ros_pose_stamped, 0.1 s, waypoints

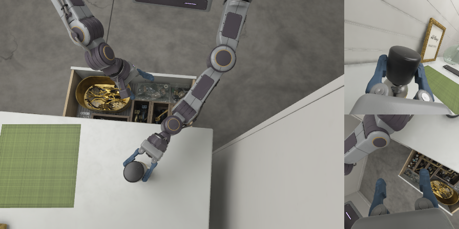R 418 -47 225, 8 53 -85, 70 -63 -33, 72. L 681 -16 207, 87 -48 10, -48 -88 0, 58. Base. Camera 682 94 973, -24 -4 -97, -14 99 0
right_pose: {position: {x: 0.4182, y: -0.0466, z: 0.2246}, orientation: {x: -0.892, y: -0.356, z: -0.142, w: 0.240}}
right_gripper: {position: 0.0720}
left_pose: {position: {x: 0.6814, y: -0.0164, z: 0.2068}, orientation: {x: 0.649, y: -0.166, z: 0.719, w: 0.184}}
left_gripper: {position: 0.0576}
base: {forward: 0.0000, left: 0.0000, turn_left: 0.000}

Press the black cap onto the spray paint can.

right_pose: {position: {x: 0.4193, y: -0.0470, z: 0.2256}, orientation: {x: -0.891, y: -0.358, z: -0.147, w: 0.237}}
left_pose: {position: {x: 0.6819, y: -0.0170, z: 0.2072}, orientation: {x: 0.649, y: -0.169, z: 0.719, w: 0.181}}
left_gripper: {position: 0.0476}
base: {forward: 0.0001, left: 0.0006, turn_left: 0.000}
